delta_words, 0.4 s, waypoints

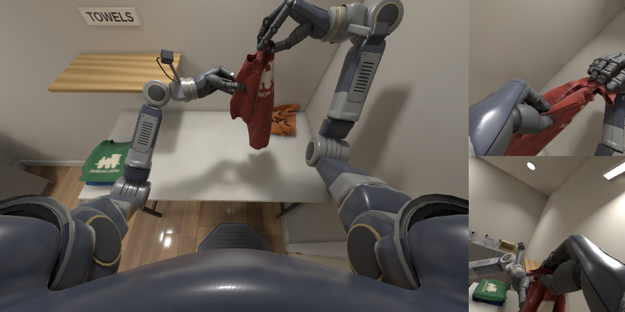R 67 187 402, -79 61 -10, -62 -76 21, 0, tips 14 37 125, 21 50 125, 4 49 126, -13 47 122, -27 49 109. L 20 298 416, 96 15 -24, -25 4 -97, 0, tips 15 -41 125, 23 -51 126, 5 -51 126, -13 -47 121, -28 -49 109. Base. Head 0 60. Camera 695, 0 87 50, 100 0 0

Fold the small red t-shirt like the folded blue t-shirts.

R right 7 down 13 tipnear 2 cw 3 tipright 1t504530487i499483492m501491495r500500500l500500500 L left 42 up 24 near 2 tipaway 10 ccw 2 tipleft 9t504469485i496518491m500508496r500500500l500499500 B500500500 E500499
